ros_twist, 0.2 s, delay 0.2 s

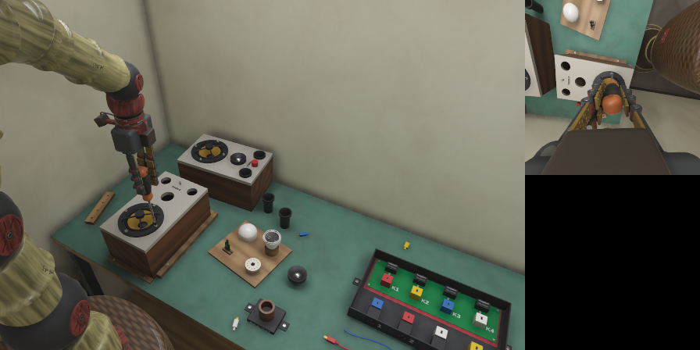R 388 201 298, -2 1 -100, -94 -33 2, 31. Base. Camera -30 -477 954, 61 45 -65, 59 -81 0

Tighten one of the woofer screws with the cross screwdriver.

twist: {linear: {x: 0.002, y: -0.001, z: 0.001}, angular: {x: 0.00, y: 0.00, z: -2.06}}
gripper: {position: 0.001}
cmd_vel: {linear: {x: 0.000, y: 0.000}, angular: {z: 0.00}}
